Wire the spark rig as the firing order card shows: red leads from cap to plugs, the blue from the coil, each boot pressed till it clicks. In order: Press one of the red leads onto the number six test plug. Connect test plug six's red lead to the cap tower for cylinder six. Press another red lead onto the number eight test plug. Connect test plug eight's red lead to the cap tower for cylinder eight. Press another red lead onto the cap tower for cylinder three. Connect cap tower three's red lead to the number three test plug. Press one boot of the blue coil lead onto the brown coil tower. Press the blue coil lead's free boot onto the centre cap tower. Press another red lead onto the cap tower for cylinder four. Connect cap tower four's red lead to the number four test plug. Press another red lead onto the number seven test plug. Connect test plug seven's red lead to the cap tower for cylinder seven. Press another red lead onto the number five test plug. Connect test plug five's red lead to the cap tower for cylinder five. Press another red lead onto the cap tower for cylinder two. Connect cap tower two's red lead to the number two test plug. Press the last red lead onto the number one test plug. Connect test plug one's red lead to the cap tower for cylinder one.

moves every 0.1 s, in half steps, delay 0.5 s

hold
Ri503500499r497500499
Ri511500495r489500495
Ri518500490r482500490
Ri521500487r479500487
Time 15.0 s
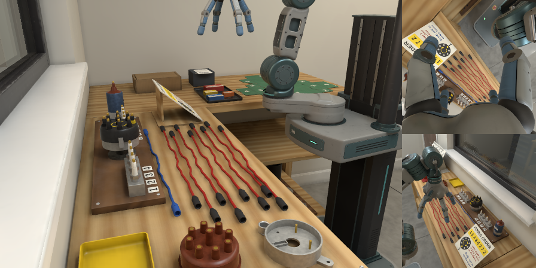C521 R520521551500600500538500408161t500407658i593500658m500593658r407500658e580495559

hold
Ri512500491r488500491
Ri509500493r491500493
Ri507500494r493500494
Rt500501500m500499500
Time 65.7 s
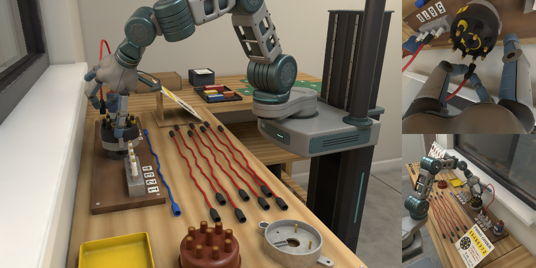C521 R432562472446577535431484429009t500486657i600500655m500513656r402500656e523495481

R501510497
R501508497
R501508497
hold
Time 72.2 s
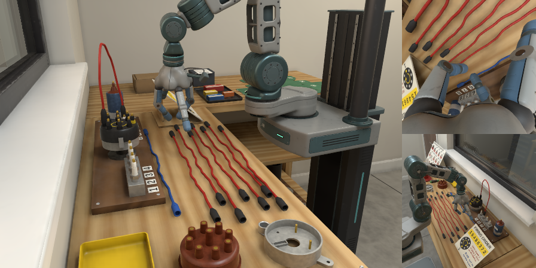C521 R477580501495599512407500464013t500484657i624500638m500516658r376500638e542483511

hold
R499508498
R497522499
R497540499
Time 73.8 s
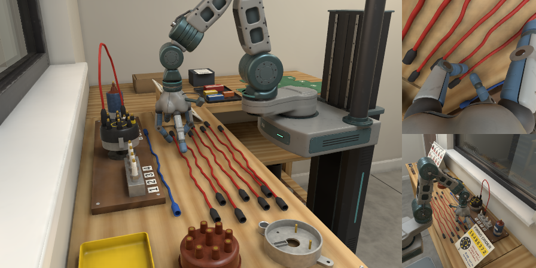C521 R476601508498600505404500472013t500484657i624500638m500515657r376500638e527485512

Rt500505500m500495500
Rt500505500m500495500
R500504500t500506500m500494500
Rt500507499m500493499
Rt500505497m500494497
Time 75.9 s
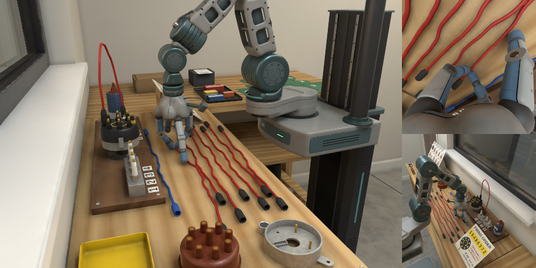C521 R477600493498600505404500471001t500490659i608500650m500510659r391500650e528486505

R501490502t500501500m500498500
R500472504t500506498i497500502m500490497r502500502
R498462519t500508498i493500506m500487496r507500506
R497464546500504504500t500506498r507500506
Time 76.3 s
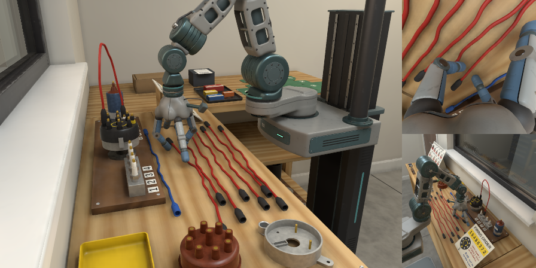C521 R477601493498600505404500470028t500476657i623500639m500523657r377500639e528486505

R496476562502504504500t500500502i503500497m500501503r498500498
R495488560504500498500t500499503r495500495
R496498542503498496500t500496502i505500496m500505503
R498500519t500503499i500500501m500496499r499500500
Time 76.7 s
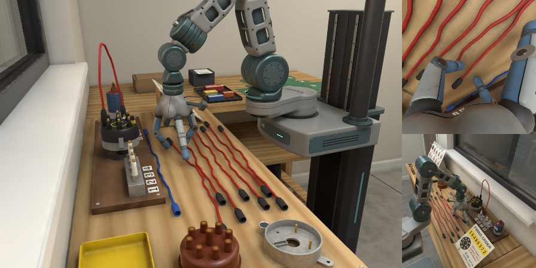C521 R477598493498600505404500470030t500475656i623500639m500524656r376500639e530485506

Rt500501500i501500500m500499500r499500499
Rt500504499i499500501m500496498r501500501
Rt500500501i501500499m500502501r499500499
R495502498500494500500t500501500m500499500
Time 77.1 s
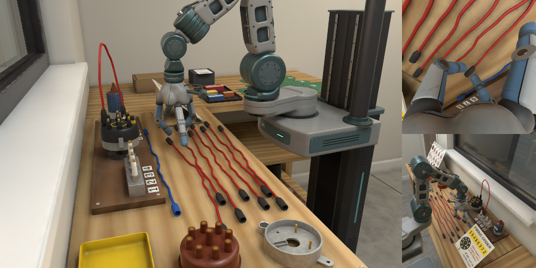C521 R477593504497600506404499472021t500479657i622500640m500519656r378500640e534484511

R489508490497486499500t500504498i499500501m500493497r503500502
R484516485495484498500t500503499i500500499m500497499r501500500
R483524484496488497500t500507497i498500502m500491496r504500504
R486526489499492498500t500497501i501500499m500505502r498500498
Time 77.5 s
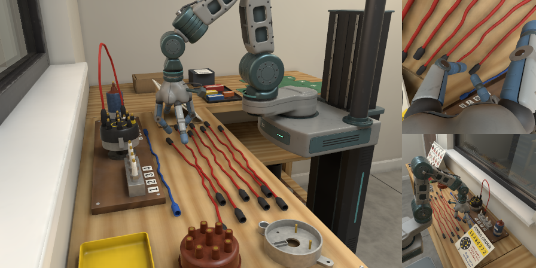C521 R477593506498600506404500471019t500480657i623500639m500518656r377500639e534484512

R495526494t500497502m500506503
R499522498
R500518500t500499501
R500512500
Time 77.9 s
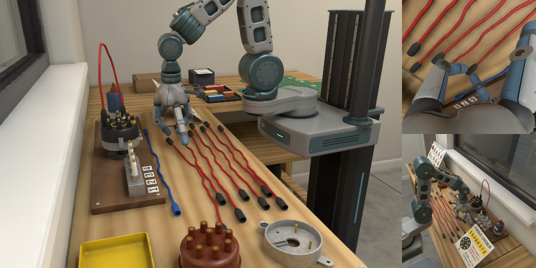C521 R475595504498600505407500464011t500483656i623500639m500514655r378500640e531484512

hold
Rt500504500m500496500
hold
Rt500505500
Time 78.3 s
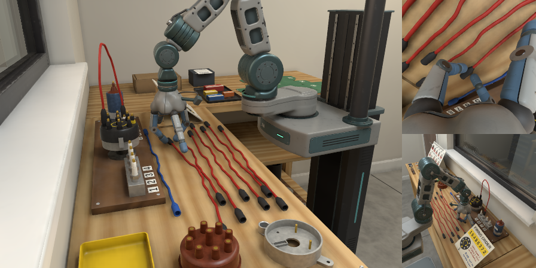C521 R473600503499600504408501461017t500482657i624500638m500518657r376500639e525486511

Rt500502499m500498499
Rt500506496i498500502m500490494r502500502
Rt500511493i494500505m500482489r506500505
Rt500512493i493500506m500480489r507500506
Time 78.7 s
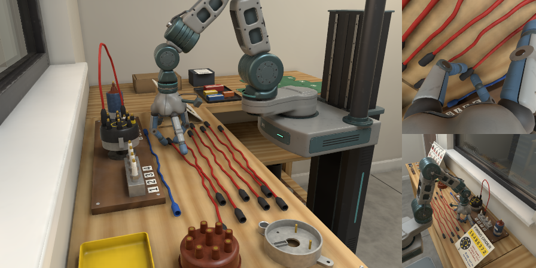C521 R473601503498600504408500461016t500483657i624500638m500517657r376500638e525486511

Ri493500506m500482490r507500506
Ri493500505r507500505
Ri493500505r507500505
Ri493500505m500482490r507500505
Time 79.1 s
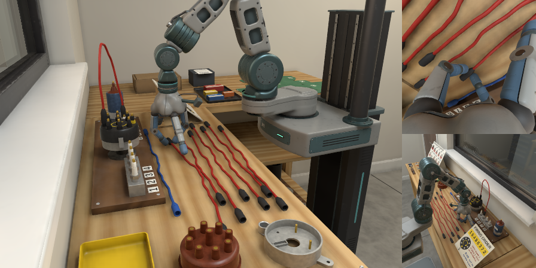C521 R473601503498600504408500461011t500485657i624500639m500515657r376500639e525486511

R501490502i493500505r507500505
R501468502i493500505r507500504
R502444504
R503426510i499500501
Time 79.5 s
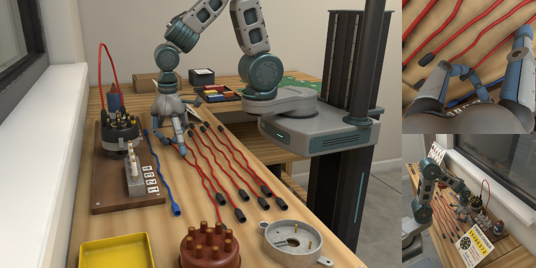C521 R473601503498600504408500461009t500486656i616500645m500514656r384500645e524486511

R504418527498512505500i502500499r504500502
R506416546495530513500i503500498r505500503
R509422556494544520500
R509434551492552521500
